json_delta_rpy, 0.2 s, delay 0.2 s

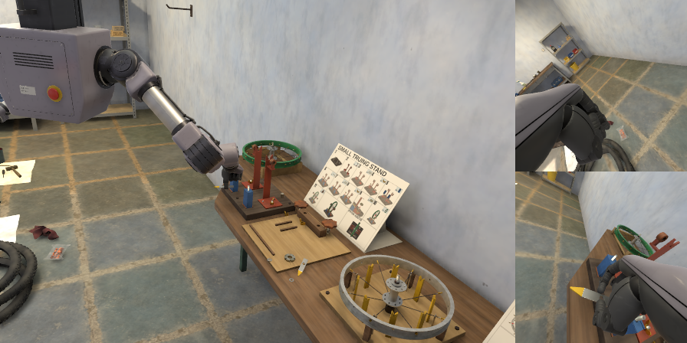R 340 -453 111, -2 6 -100, 100 4 -2, 3, tips 15 32 109, 22 57 110, 5 45 63, -12 43 56, -28 41 51. L 440 420 282, 0 0 -100, -93 -37 0, 0, tips 21 -44 81, 20 -47 125, 5 -44 74, -11 -40 66, -27 -38 60. Base. Camera -1061 -834 871, 89 16 -42, 21 -98 6

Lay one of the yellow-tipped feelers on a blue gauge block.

{"right": {"position": {"x": 36.4, "y": 1.7, "z": 3.5}, "rotation": {"roll": 0.6, "pitch": -0.1, "yaw": -12.2}, "grip": 0.00, "thumb": {"thumb_x": 1.5, "thumb_y": 0.1, "thumb_z": 0.1}}}
